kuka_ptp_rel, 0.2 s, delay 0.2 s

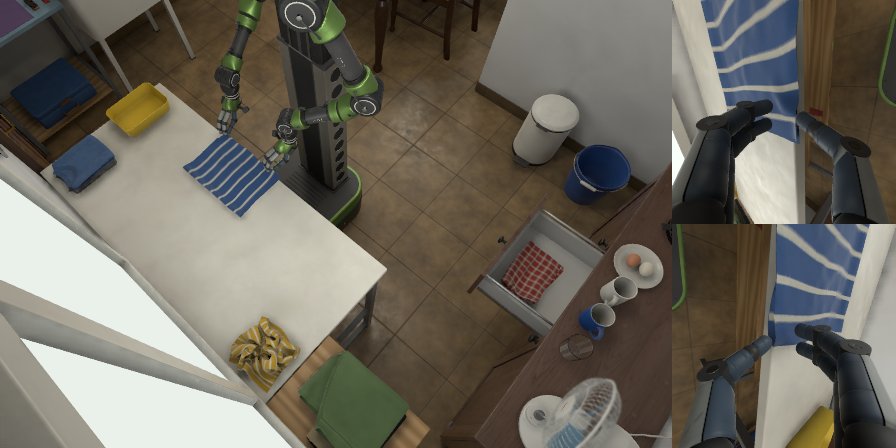R joints -15 -39 97 0 -54 -3, 249 -170 274, 67 21 -71, 67 22 71, 25, tips 0 -22 145, 12 20 146, -12 20 146. L joints -57 -33 96 -4 -59 47, 246 102 274, 69 -15 -71, -69 15 -71, 25, tips 0 22 145, 12 -20 146, -12 -20 146. Torso joints 842. Base. Camera 753 989 1827, -29 -31 -91, -68 73 -3

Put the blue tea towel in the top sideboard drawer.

R: PTP_REL {A1 -0.10, A2 -0.02, A3 0.01, A4 -0.02, A5 0.02, A6 0.11}
R: GRIP(35.6)
L: PTP_REL {A1 -0.07, A2 -0.02, A3 0.00, A4 -0.02, A5 0.02, A6 0.08}
L: GRIP(35.5)
